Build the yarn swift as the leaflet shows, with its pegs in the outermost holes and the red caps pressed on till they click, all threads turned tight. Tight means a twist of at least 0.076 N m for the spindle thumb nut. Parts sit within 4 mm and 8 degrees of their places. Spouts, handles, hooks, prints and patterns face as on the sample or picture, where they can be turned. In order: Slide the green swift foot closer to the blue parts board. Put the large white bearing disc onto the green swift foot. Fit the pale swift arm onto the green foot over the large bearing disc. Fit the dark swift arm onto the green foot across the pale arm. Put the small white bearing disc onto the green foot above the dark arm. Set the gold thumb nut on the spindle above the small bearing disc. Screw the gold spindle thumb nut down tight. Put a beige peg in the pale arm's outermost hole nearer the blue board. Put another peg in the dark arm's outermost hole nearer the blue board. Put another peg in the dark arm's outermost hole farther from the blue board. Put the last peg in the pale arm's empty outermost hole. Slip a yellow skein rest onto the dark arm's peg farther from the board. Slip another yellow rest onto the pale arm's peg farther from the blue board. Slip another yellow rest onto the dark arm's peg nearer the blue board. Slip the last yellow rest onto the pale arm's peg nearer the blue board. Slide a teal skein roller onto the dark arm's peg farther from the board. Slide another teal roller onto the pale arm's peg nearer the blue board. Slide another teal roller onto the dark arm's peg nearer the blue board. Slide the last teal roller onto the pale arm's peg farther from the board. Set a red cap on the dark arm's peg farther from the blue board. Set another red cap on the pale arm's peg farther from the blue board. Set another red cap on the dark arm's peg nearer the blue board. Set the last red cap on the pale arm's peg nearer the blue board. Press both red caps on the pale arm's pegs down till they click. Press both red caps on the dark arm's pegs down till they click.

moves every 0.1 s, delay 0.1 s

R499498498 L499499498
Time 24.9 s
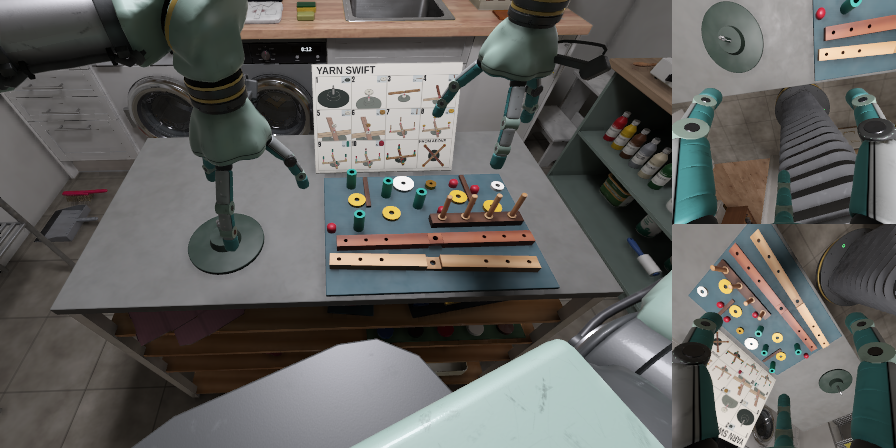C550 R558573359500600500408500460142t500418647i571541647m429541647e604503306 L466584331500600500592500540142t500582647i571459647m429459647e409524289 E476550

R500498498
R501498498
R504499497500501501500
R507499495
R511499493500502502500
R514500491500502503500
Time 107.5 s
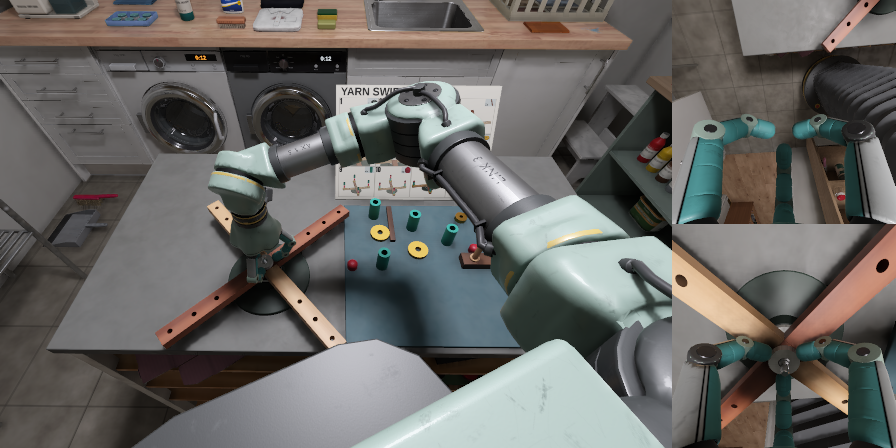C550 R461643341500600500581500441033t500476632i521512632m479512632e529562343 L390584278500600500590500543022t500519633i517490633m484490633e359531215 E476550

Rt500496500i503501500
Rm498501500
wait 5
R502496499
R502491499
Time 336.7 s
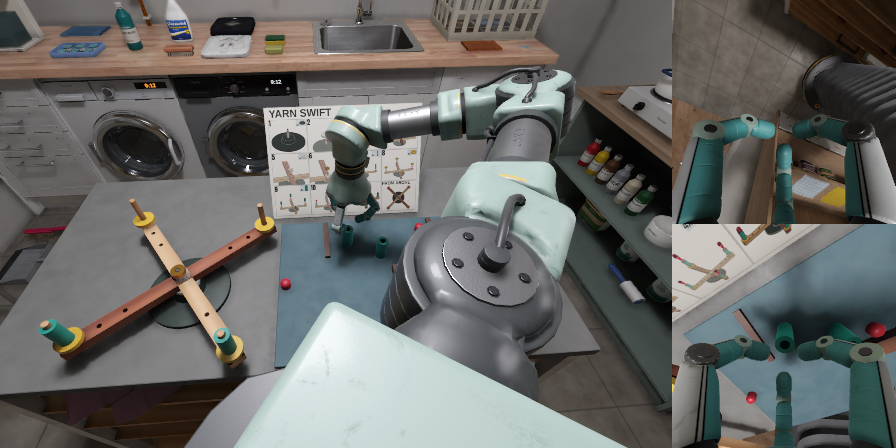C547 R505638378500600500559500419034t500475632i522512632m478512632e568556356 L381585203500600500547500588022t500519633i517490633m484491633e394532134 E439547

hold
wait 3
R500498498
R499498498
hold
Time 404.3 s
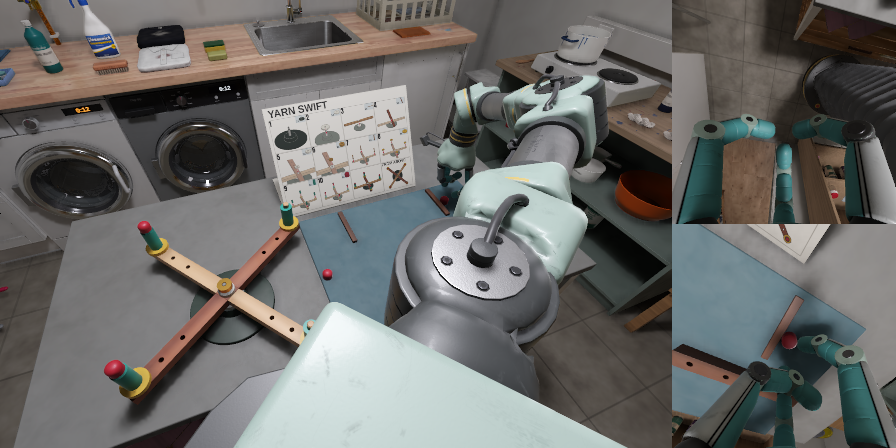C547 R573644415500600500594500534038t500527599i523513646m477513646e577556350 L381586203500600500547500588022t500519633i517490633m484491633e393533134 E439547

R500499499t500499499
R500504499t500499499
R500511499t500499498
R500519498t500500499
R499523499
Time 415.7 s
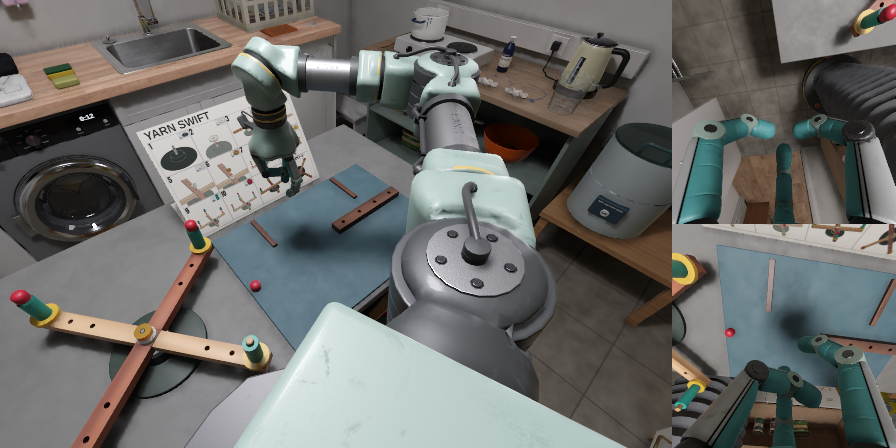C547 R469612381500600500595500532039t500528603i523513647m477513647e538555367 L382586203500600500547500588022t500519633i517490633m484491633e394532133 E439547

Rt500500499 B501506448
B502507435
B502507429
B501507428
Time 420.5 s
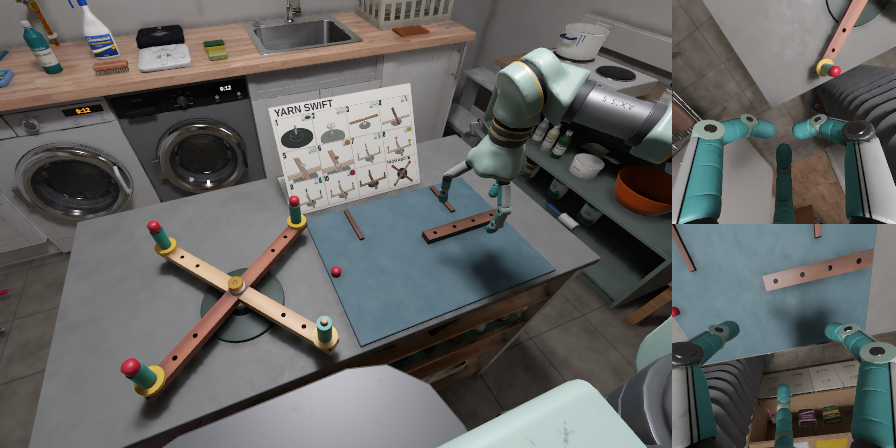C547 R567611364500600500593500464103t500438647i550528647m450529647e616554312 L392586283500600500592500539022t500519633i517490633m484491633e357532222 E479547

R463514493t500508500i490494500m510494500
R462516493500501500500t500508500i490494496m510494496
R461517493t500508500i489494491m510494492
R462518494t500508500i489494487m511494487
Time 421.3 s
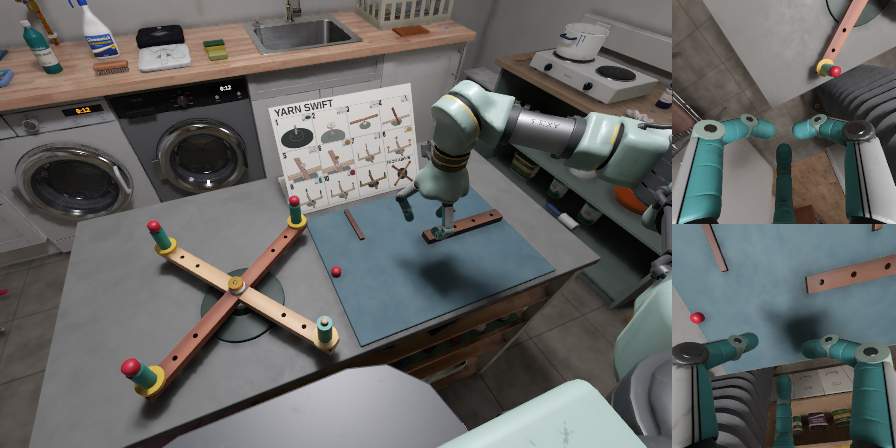C547 R543622361500600500593500464044t500463638i523513633m477513633e603561324 L392586283500600500592500539022t500519633i517490633m484491633e357532221 E479547

R461518493t500510494m503498499
R462518494t500507498i499499500
R462519494t500505500m501500500
R462519494t500498502i499499500m501500500
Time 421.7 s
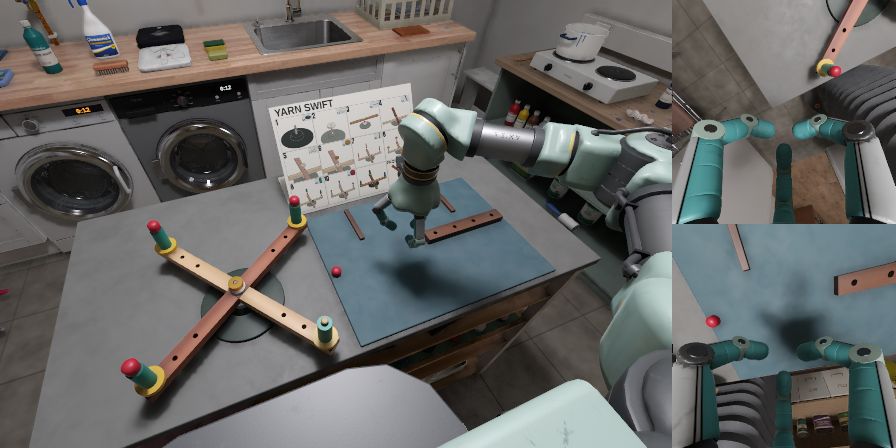C547 R533627359500600500593500464033t500473633i521512633m480512632e597564328 L392586283500600500592500539022t500519633i517490633m484491633e358532221 E479547

R462519494t500500499i491495495m509495495
R461518493t500503499i499500500m500500501
R462518494501501500500i502501501m498501501
R462518494
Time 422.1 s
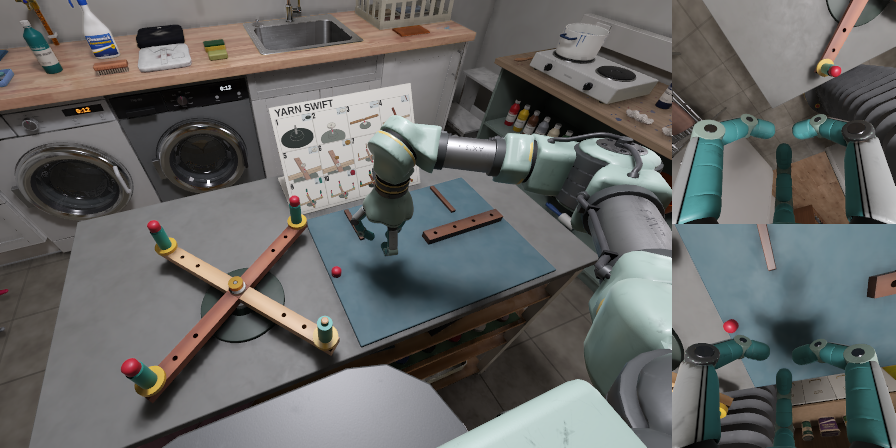C547 R521633358500600500593500464027t500475633i517510631m483510631e588569332 L392586283500600500592500539022t500519633i517490633m484491633e358532221 E479547

R463519494i502501501
R464518494
R466518494
R468517494
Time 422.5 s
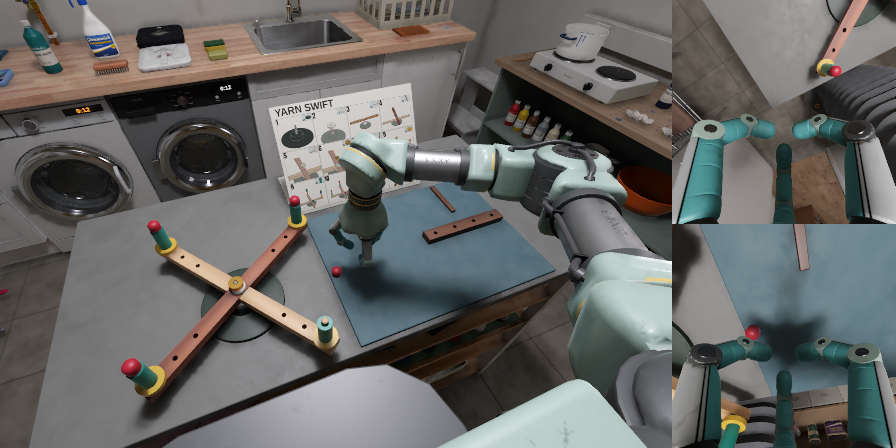C547 R509640356501600500593499463030t500477632i520511633m480512632e576574336 L392586283500600500592500539022t500519633i517490633m484491633e358532221 E479547

R472517495500500501500
R477515496
R483513497
R488512497
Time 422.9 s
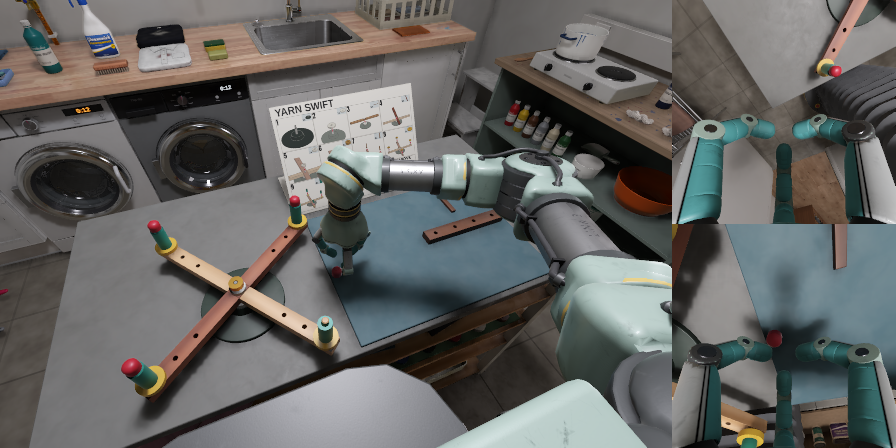C547 R502644355500600500593500463030t500477632i520511633m480512632e570577337 L392586283500600500592500539022t500519633i517490633m484491633e358532221 E479547

R493510498
R495508498
hold
hold
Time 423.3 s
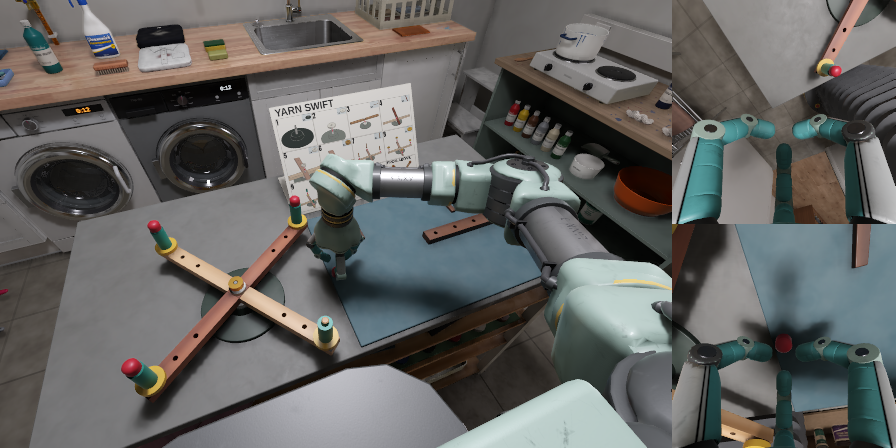C547 R499648355500600500593500463030t500477632i520511633m480512632e567580337 L392586283500600500592500539022t500519633i517490633m484491633e358532221 E479547

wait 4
R502499500
hold
hold
hold
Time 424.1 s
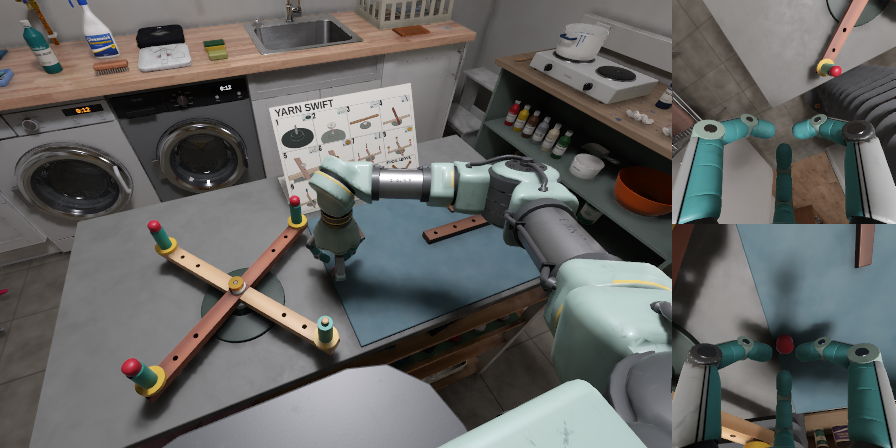C547 R499648355500600500593500463030t500477632i520511633m480512632e567580337 L392586283500600500592500539022t500519633i517490633m484491633e358532221 E479547

R501500499
R501505499
R501511498
R501518498
R501522499
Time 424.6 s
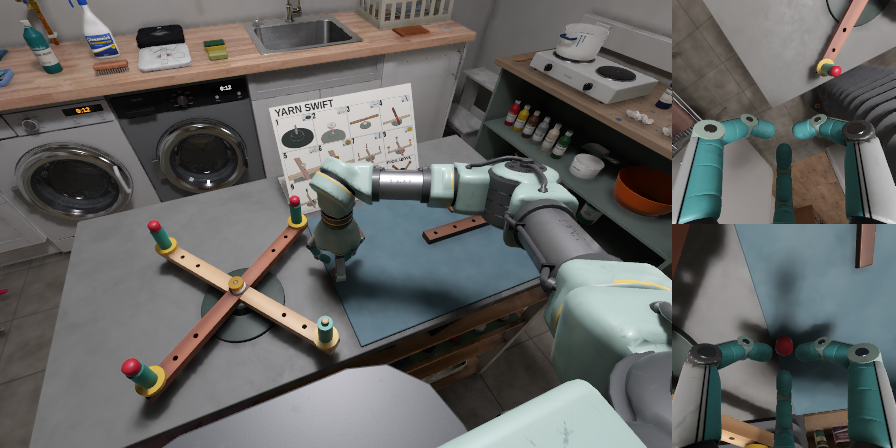C547 R499649355500600500593500463030t500477632i520511633m480512632e567581337 L392586283500600500592500539022t500519633i517490633m484491633e358532221 E479547

R501520500
R501516499
R501510499
hold
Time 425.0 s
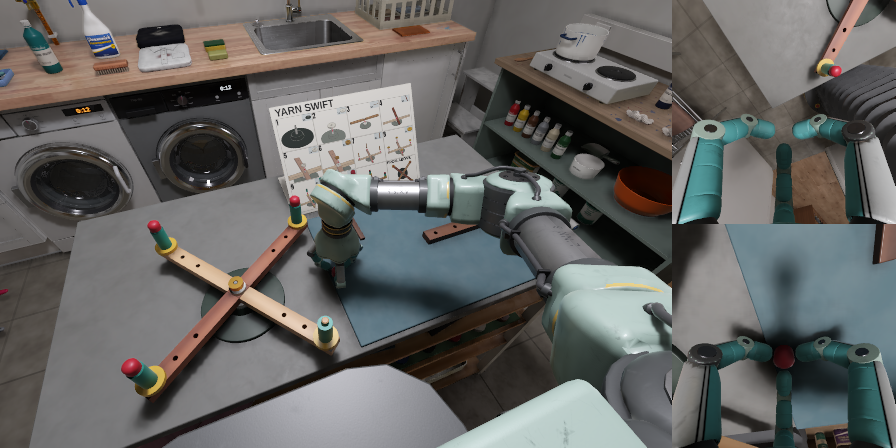C547 R499656355500600500593500463030t500477632i520511633m480512632e566584335 L392586283500600500592500539022t500519633i517490633m484491633e358532221 E479547

hold
hold
hold
Rt500504500i496498500m503498500
Rt500505500m504498500
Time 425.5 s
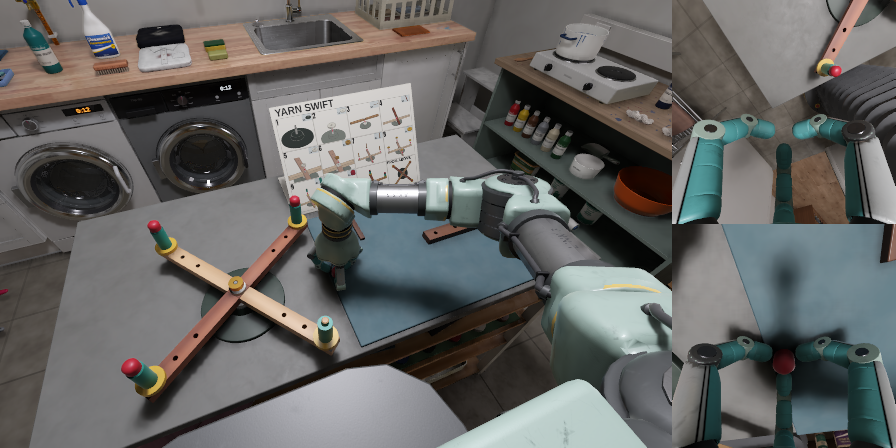C547 R499657355500600500593500463030t500477632i520511633m480512632e566585335 L392586283500600500592500539022t500519633i517490633m484491633e358532221 E479547

Rt500505500i496498500m504498500
Rt500504500i496497500m504498500
Rt500501500i496497500m504497500
Rt500500499i498499498m502499499
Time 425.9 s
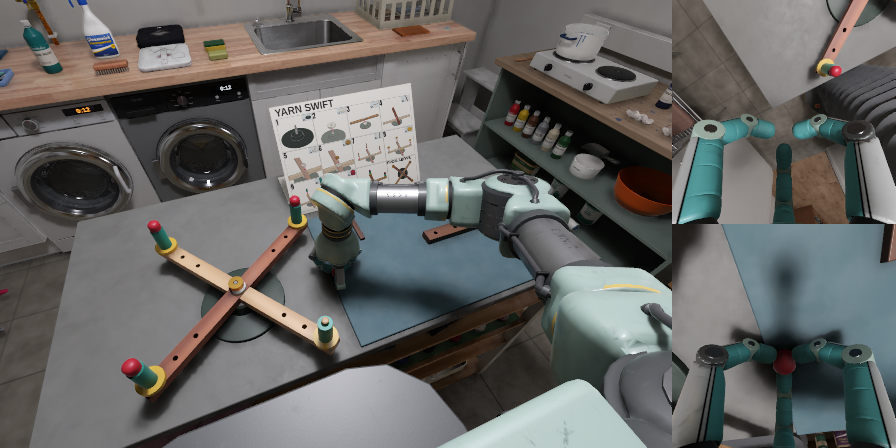C547 R499657355500600500593500463020t500482633i516509634m484509633e566585335 L392586283500600500592500539022t500519633i517490633m484491633e358532221 E479547

Rt500502498i496498496m504498497
Rt500504497i494497495m506497495
R501498499
R501493499i495497497m505497497
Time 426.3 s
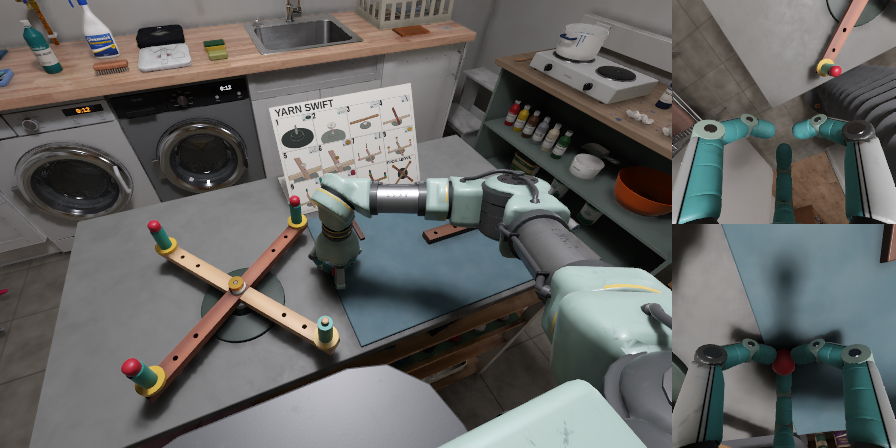C547 R499657355500600500593500463019t500482632i515508632m485509632e566585335 L392586283500600500592500539022t500519633i517490633m484491633e358532221 E479547

R501486498
R500474496
R500462491
R498451481
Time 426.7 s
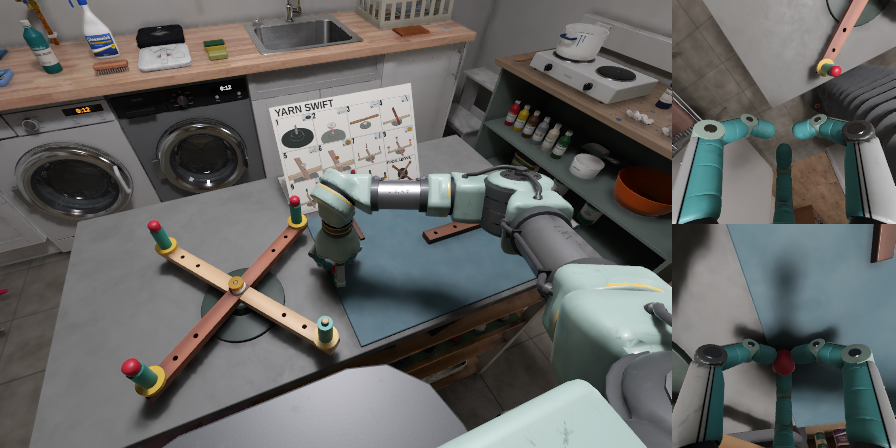C547 R499653354500600500593500463019t500483632i515508632m485508632e566584336 L392586283500600500592500539022t500519633i517490633m484491633e358532221 E479547

R498445469
R496445457
R495448448
R494453442500499499500
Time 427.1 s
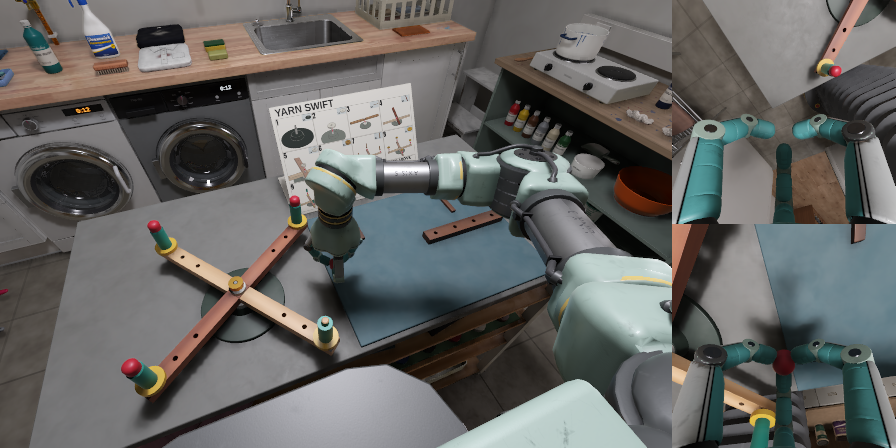C547 R498638345500600500593501463019t500483632i515508632m485508632e568576338 L392586283500600500592500539022t500519633i517490633m484491633e358532221 E479547

R494457438e486488506
R494461437
R494464438499499500500
R495470443
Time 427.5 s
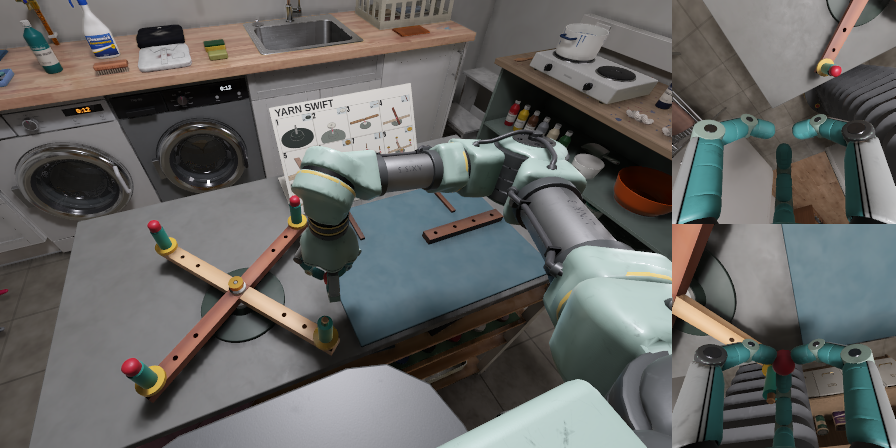C547 R495623325500600501593500463019t500483632i515508632m485508632e563570340 L392586283500600500592500539022t500519633i517490633m484491633e358532221 E479547

R496476450
R497487463
R499496475
hold
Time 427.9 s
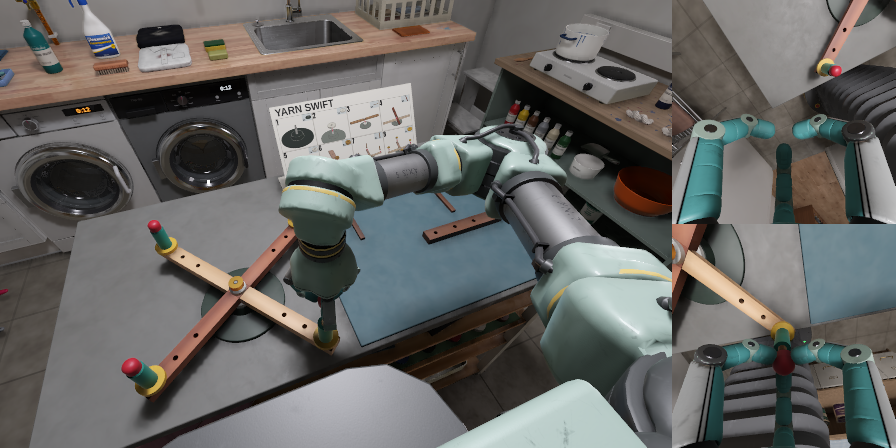C547 R494618313500600500593500464019t500483632i515508632m485508632e558569341 L392586283500600500592500539022t500519633i517490633m484491633e358532221 E479547

hold
R501500497
hold
hold
hold
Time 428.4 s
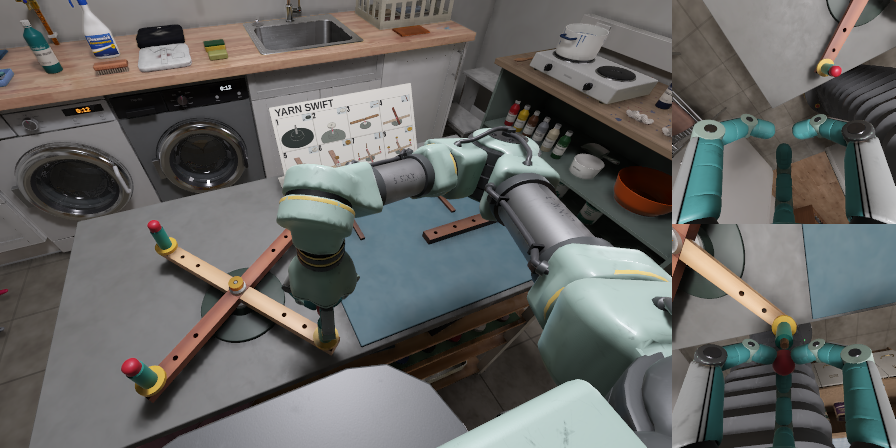C547 R494619311500600500593500464019t500483632i515508632m485508632e556570341 L392586283500600500592500539022t500519633i517490633m484491633e358532221 E479547

R502507499
R502515499
R503521499
R503521499
R502519499
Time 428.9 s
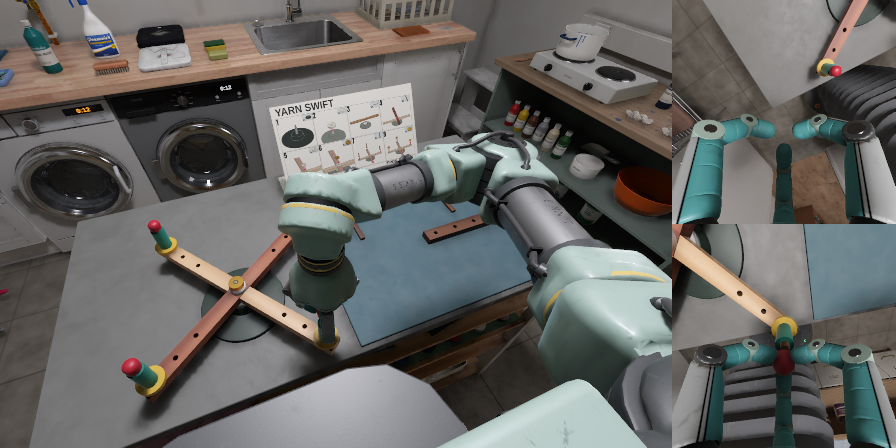C547 R494622311500600500593500464019t500483632i515508632m485508632e556572341 L392586283500600500592500539022t500519633i517490633m484491633e358532221 E479547

R502515499
R502510499
hold
R501501500
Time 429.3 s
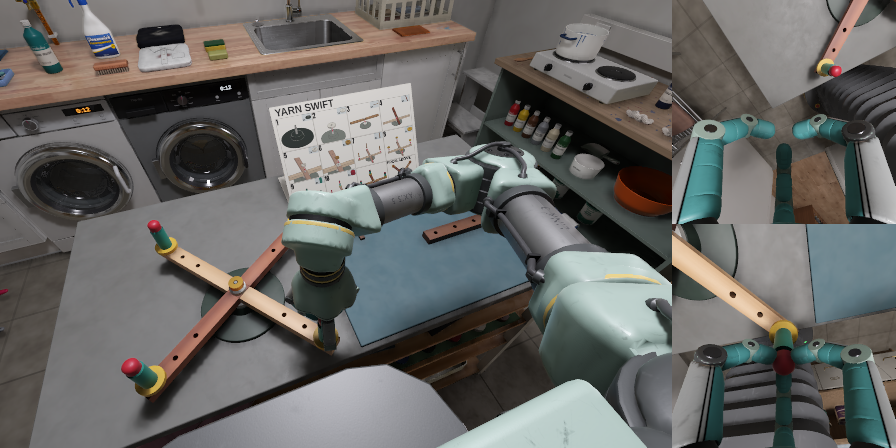C547 R494628310500600500593500464019t500483632i515508632m485508632e557576340 L392586283500600500592500539022t500519633i517490633m484491633e358532221 E479547

hold
hold
hold
Rt500502499i496498499m504498498 L502493501t500495500i496502500m504502500
Rt500501499i499499499m501499499 L503490506t500494500m505503500
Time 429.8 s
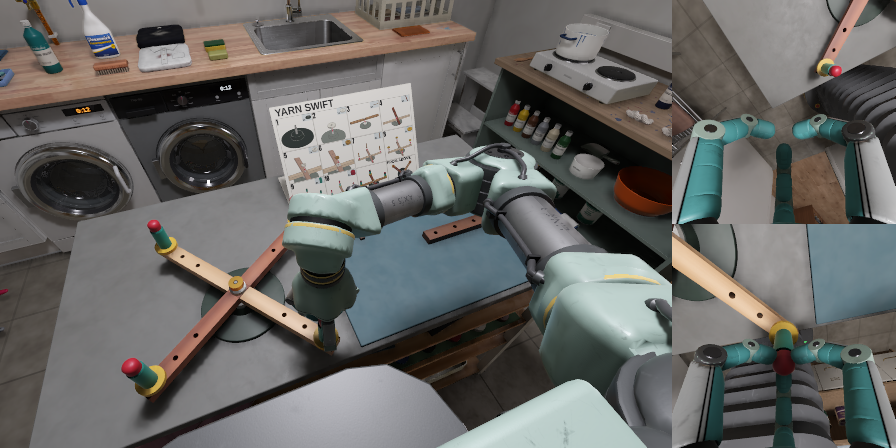C547 R494628311500600500593500464019t500483632i515508632m485508632e557576340 L392586283500600500592500539022t500519633i517490633m484491633e358532221 E479547

Rt500499500i501500500m499500500 L504492520i495503500
R501498499t500498500i502501500m498501500 L507500537501501501500t500496500i495503500m505503500
R501494499t500497500i503502500m497502500 L508510553502501501500t500496500i495503500m505503500
R501488500t500497500 L510519563503501501500t500496500i495503500m505503500
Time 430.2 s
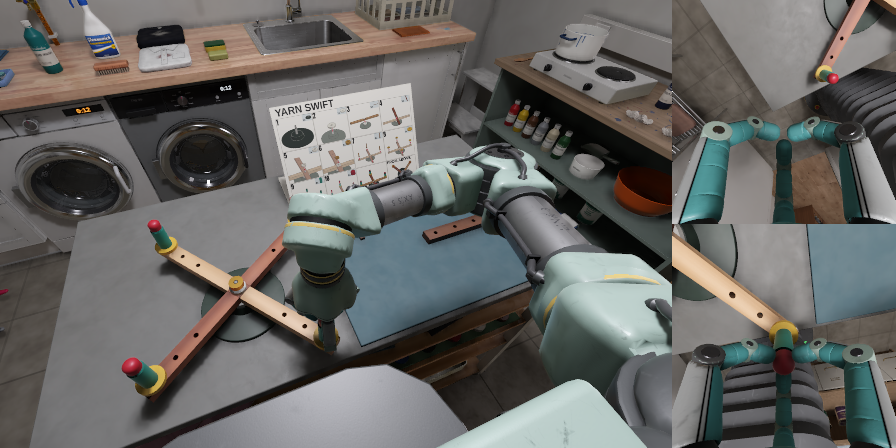C547 R494628311500600500593500464022t500481632i517509632m483509632e557576340 L393584289500600500592500538009t500512633i511494633m489494633e359531226 E479547

R501479500 L511524568503501501500t500495500i495503500m505503500
R501472499t500498500i502501500m499501500 L511527569503501501500t500495500i495503500m505503500
R501472498500499500500m499501500 L512528569503501501500t500499500i498501499m502501499
R501477498t500499501 L511528568503501501500t500497497i495503496m505503496
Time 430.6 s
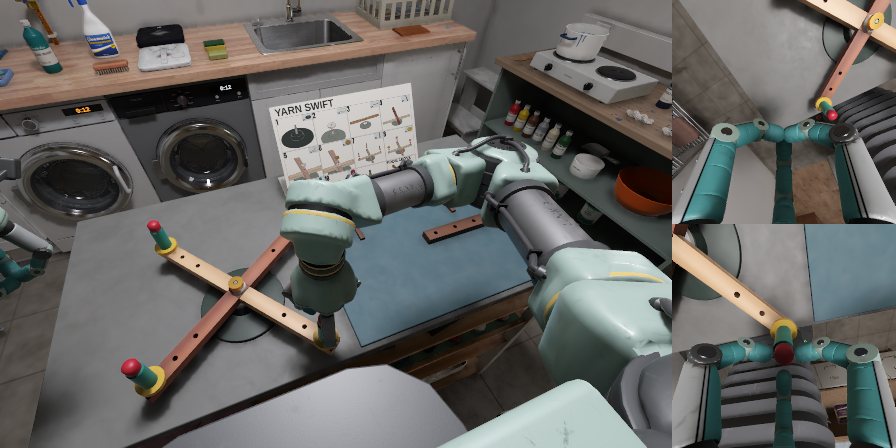C547 R494622310500600500593500464028t500478632i519511632m481511632e557573340 L395591309499600502593500537000t500508634i507496634m493496635e363532243 E479547

R501486498 L511528568503501501500t500496497i495503496
R501492499i500501500 L511528569503501501500
L511528570504501501500
L511528570
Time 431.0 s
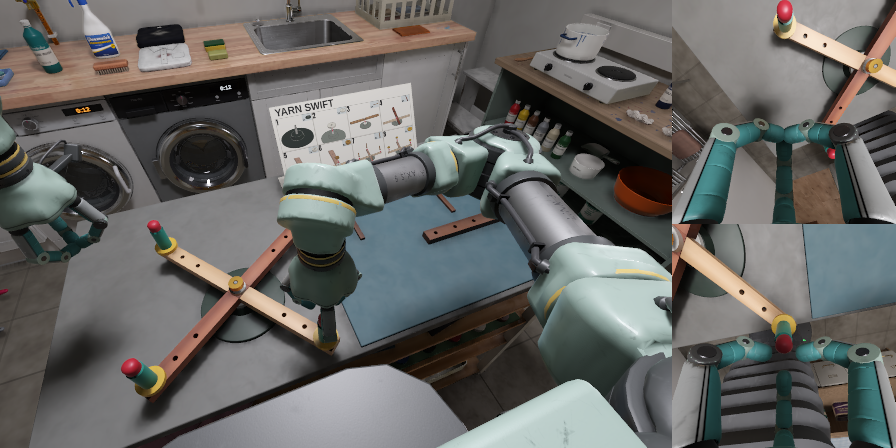C547 R494618310500600500594500465030t500477633i520511632m480511632e556569341 L398600330499600504593500536000t500507633i507496634m493497634e371536260 E479547

L511528568504501501500
R501499499 L510528566503502501500
L509527558503502501500
L508526548
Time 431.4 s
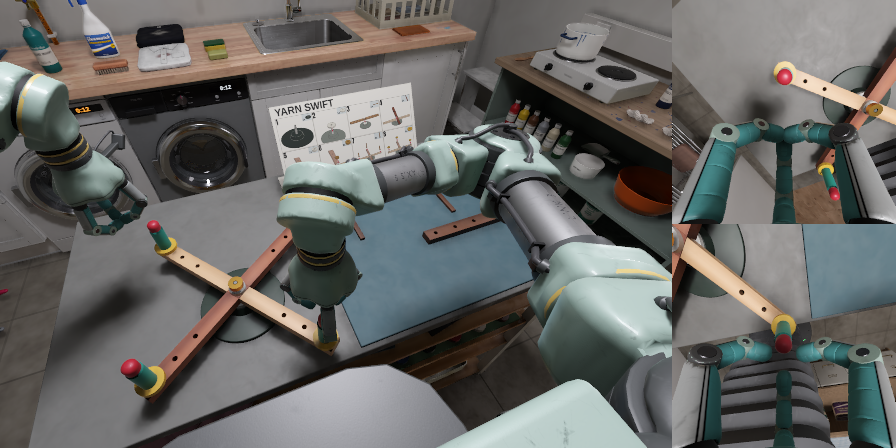C547 R494618310500600500594500465030t500477633i520512632m480511632e556569341 L401609351498600507594499535000t500507633i507496634m493497634e382542276 E479547

L506522533t500497498
L504518519502500501500m505502497
L501511509
Lt500498498
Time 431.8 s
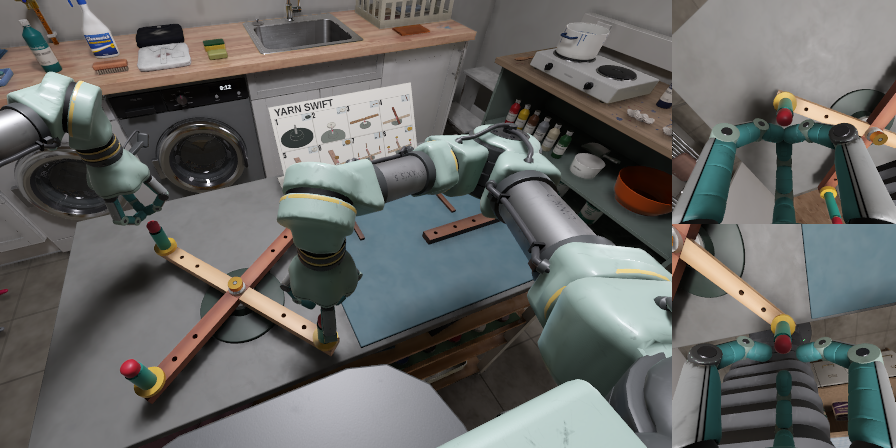C547 R494618310500600500594500465030t500477633i520512632m480511632e555569340 L403616362498600508594499534000t500507633i507496634m494497634e394548286 E479547

hold
hold
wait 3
L502498498
hold
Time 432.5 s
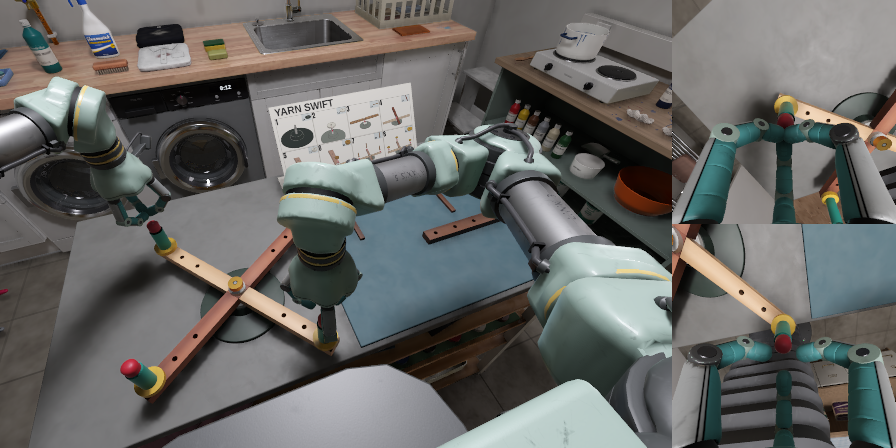C547 R494618310500600500594500465030t500477633i520512632m480511632e555569341 L403617363497600509594500534000t500508633i507496634m494497634e395550287 E479547

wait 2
R500500499t500505500i497498501m503498501 L501500498
R500502499i496498501m504498501 L501501498
R500503499t500505500i496497500m504498500 L501503497
R500503498t500504500i495497500m505497500 L501504497
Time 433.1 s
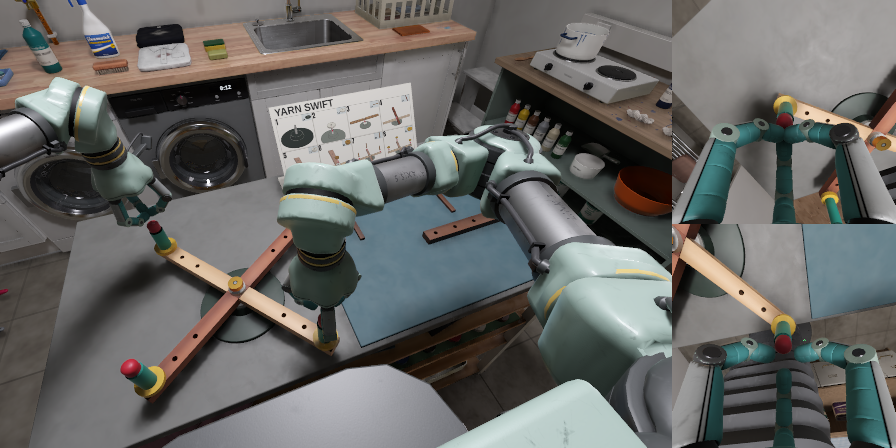C547 R494618310500600500594500465023t500481633i517510633m483510633e555569341 L403618363497600509594500534000t500508633i507496634m494497634e395550287 E479547

R500503498t500504500i495497500m505497500 L500504497
R500503498t500504500i495497500m504497500 L500504497
R500504499t500504500i495497500m505497500 L500504497
R500504499t500504500i495497500m505497500 L500504497
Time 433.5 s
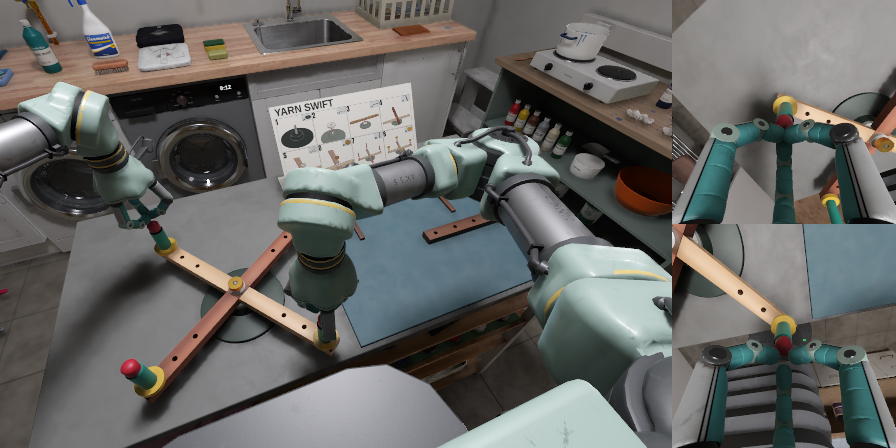C547 R494619310500600500594500465011t500486633i512507633m488507633e556570341 L403619362497600509594500534000t500508633i507496634m494497634e394550287 E479547

R500504499t500505500i495497500m505497500 L501504498
R500503499t500505500i495497500m505497500 L501503498
R500503499t500505499i496497499m505498499 L501503498
R500503499t500501499i498499498m502499498 L501503498m504501497
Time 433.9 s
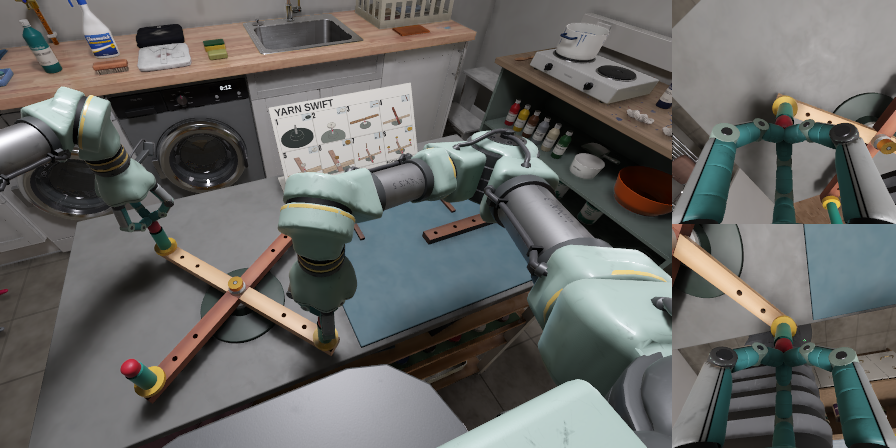C547 R494621310500600500594500465000t500491633i507504634m493504634e556571340 L403621362497600509594500534000t500508633i507496634m494497634e394551287 E479547

R500505498t500503498i495497497m505498497 L500504498
R500505498 L500505498
R500506498i495497497 L500506498
R500506499 L501506498
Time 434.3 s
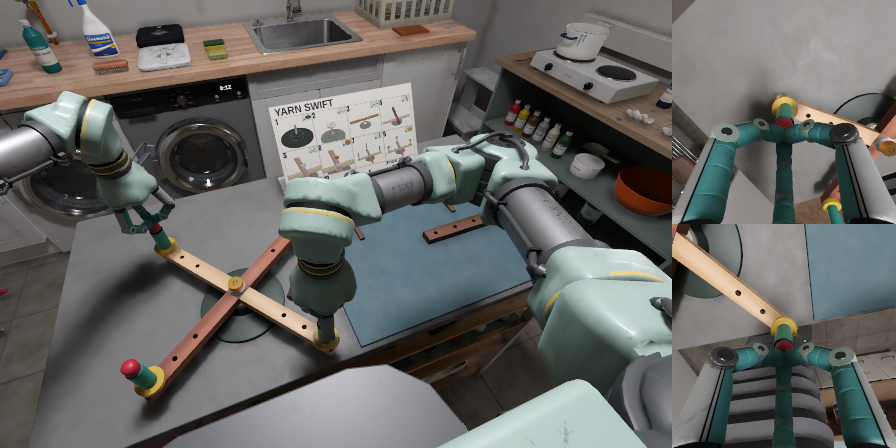C547 R494623310500600500594500465000t500492633i507503634m493503634e556572340 L403622362497600509594500534000t500508633i507496633m493497633e394552287 E479547

R500508499m505498497 L501508498
R500509500 L501510499
R500510500 L500511499t500498499
R500511500500500500500 L500513499
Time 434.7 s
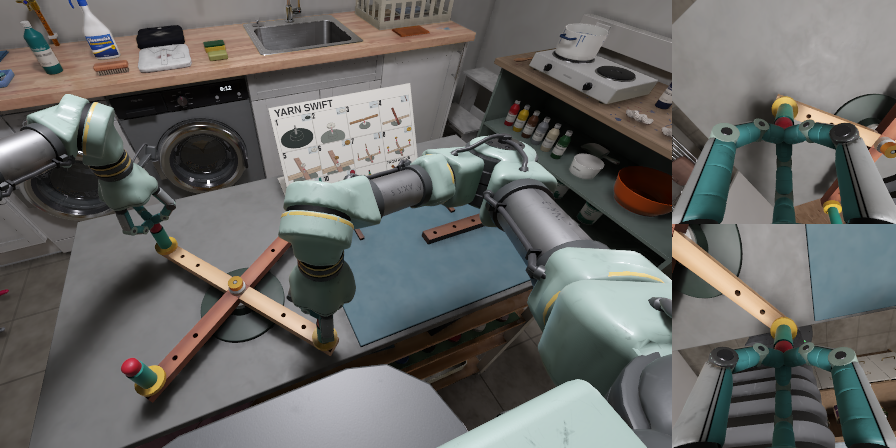C547 R493624311500600500594500465000t500492632i507503633m493503633e555573341 L403623363497599510594499534000t500507631i506497632m494496632e394553288 E479547

R500511500i495498498
Lt500499500i496502499
Lt500492495i487507491m513506491
Lt500485489i479512481m521511481
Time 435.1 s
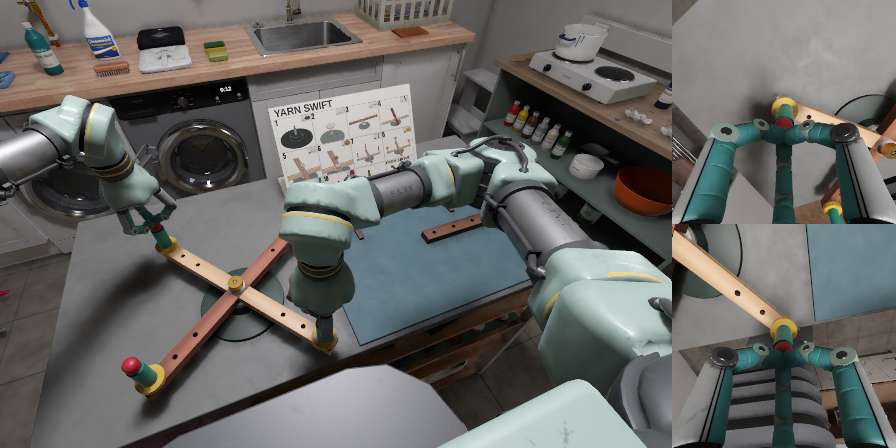C547 R493624311499600500594501465000t500493631i507503632m493503632e555573342 L402623364497599510594499534000t500507631i507497631m494497631e394554289 E479547

Rm505499499 Lt500481485i475514474m525514474
Rt500505498i491495496m509496496 Li475514475
R500510500t500512492i482490486m518490486 L500512498
R500512500t500518485i475486475m526486475 L500514498t500481486m525515475
R500514500t500518485i475486474m526486474 L500516498
R501514500t500518486i476486475m525486475
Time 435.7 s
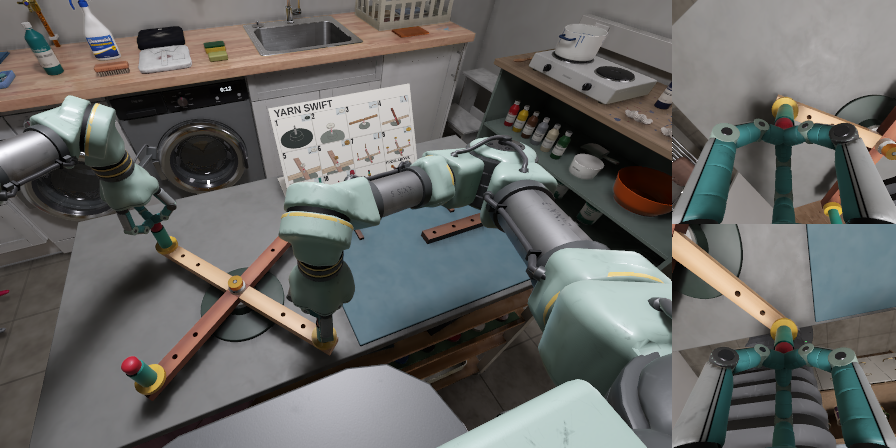C547 R493624311499600500594501465000t500494630i505503631m494503631e555573341 L402623364497599510594499534000t500506630i506497631m495496631e395554289 E479547

hold
hold
R501503501i476486476m525486476 L500506498m524515475
R501494500t500510491i483490484m517490484e499499500 L500498497t500489491i483510484m517511484
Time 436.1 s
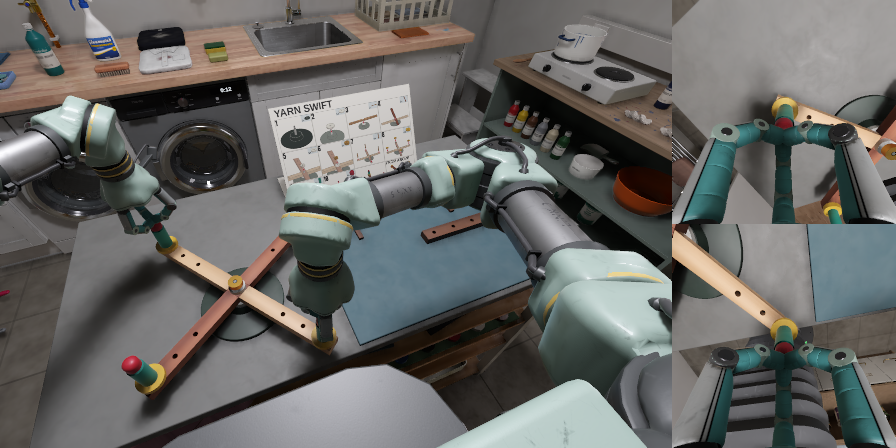C547 R493624312499600501594501465000t500494630i505503630m494503631e555574342 L402623365497599511594499534000t500505630i506497631m495496631e395554290 E479547

R501492500t500496499i500499496m501500496 L500496497t500504499i499501496m500501496
R500494499t500485502i512507501m489507501 Lt500516503i511493501m488494501
R501496497t500485503i514508502m487509502 L501496497t500516504i513492502m486492502
R501499496m489507503 L501497496t500511503
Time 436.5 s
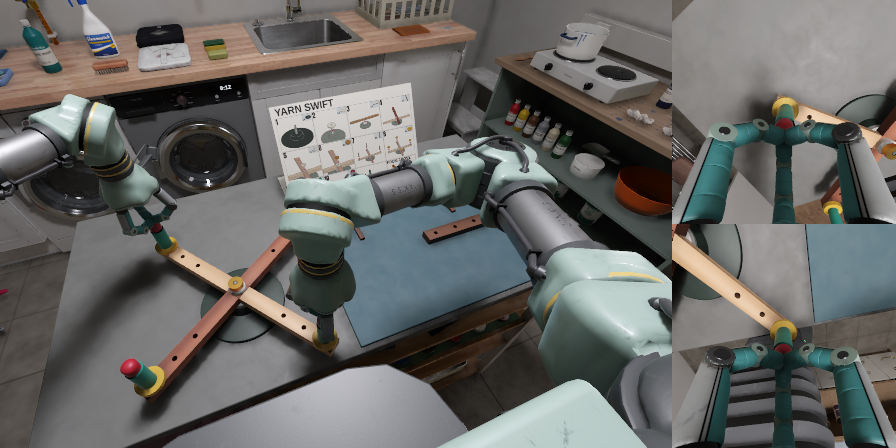C547 R494623310500600499594500465003t500489630i508504629m492504630e556573339 L403624362497600509594500534003t500511630i508496630m492496630e395553287 E479547

R501503496 L501501497
R501507498 L500506498t500501499
R500511500 L500511500
R500513500 L500514500
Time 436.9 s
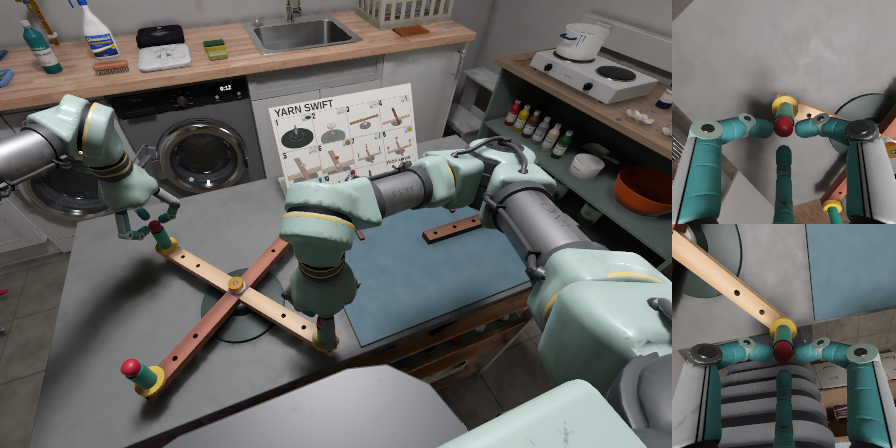C547 R494624310500600500594500465028t500478633i519511632m481511632e556574340 L403624362497600509594500534028t500522633i519489633m481489633e394553288 E479547

R500511500 L501511500
hold
hold
hold
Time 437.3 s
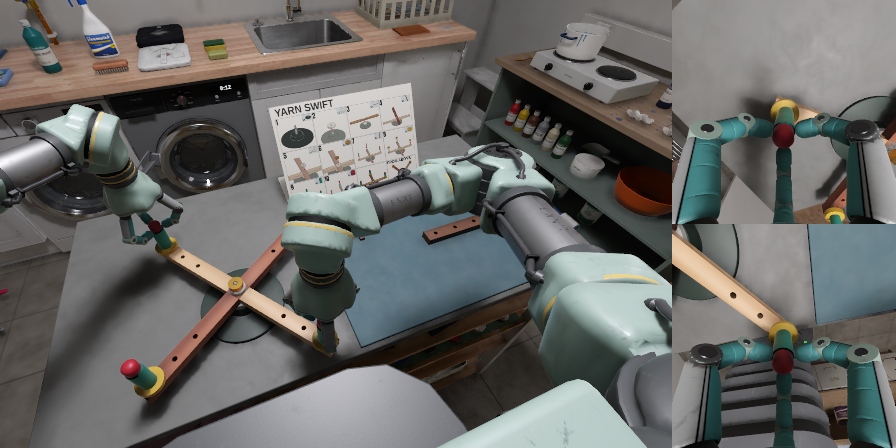C547 R494628310500600500594500465028t500478633i519511632m481511632e557576339 L403628362497600509594500534028t500522633i519489633m481489633e395556287 E479547

hold
L500499498
hold
hold
hold
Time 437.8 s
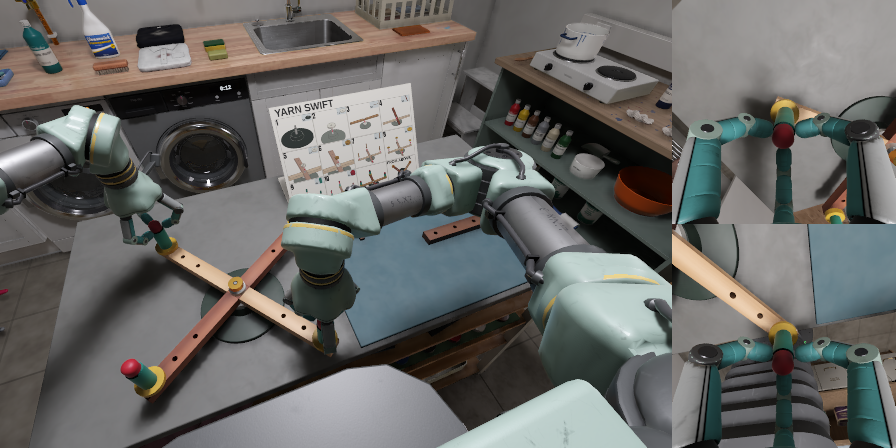C547 R494628310500600500594500465028t500478633i519511632m481511632e557576339 L403628363497600509594500534028t500522633i519489633m481489633e395556288 E479547

R499499499
hold
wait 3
Rt500506500i496498500m504498500 Lt500494500i495503500m504503500
hold
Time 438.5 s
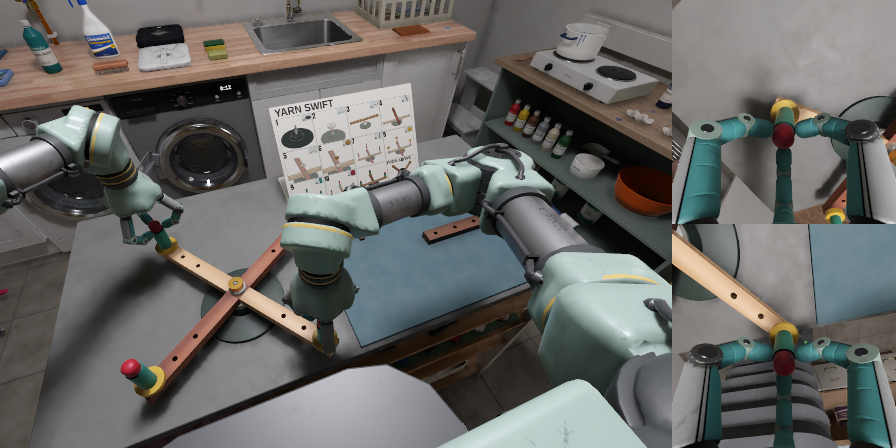C547 R493628310500600500594500465026t500479633i518511632m482511633e556576339 L403628363497600509594500534026t500521633i518490633m482489633e395556288 E479547

Rt500505500i496498500m504497500 Lt500495500i495503500m504503500
Rt500499500i496498500m500499500 Lt500501500i500500499m505502500
Rt500501498i498499498m502498498 Lt500500499i498502498m502501499
Rt500503497i496497497m505497496 Lt500497498i495504496m504502497
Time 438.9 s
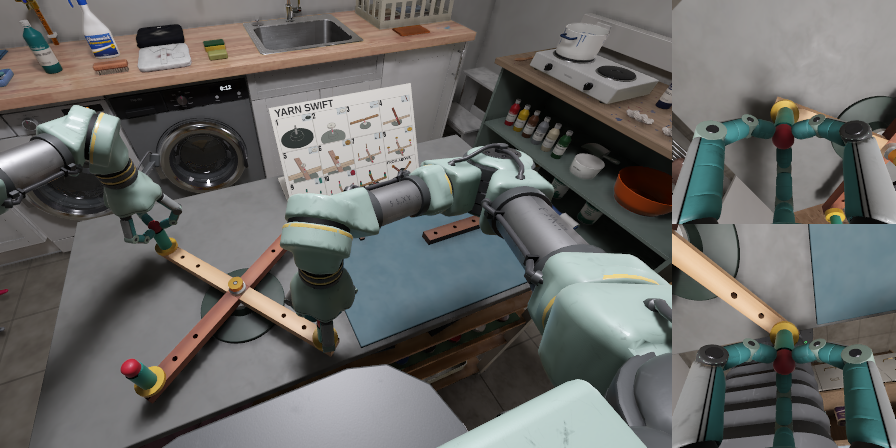C547 R493628310500600500594500465021t500482633i515509633m483509633e556576339 L403628363497600509594500534021t500518633i517490634m485492633e395556288 E479547

Rt500505497i495497496m507497496 Lt500496497i493504496m504502496
Rt500503499i497498498m505498498
R501498498t500503499 L500498498
R501496498i496498498 L500496498
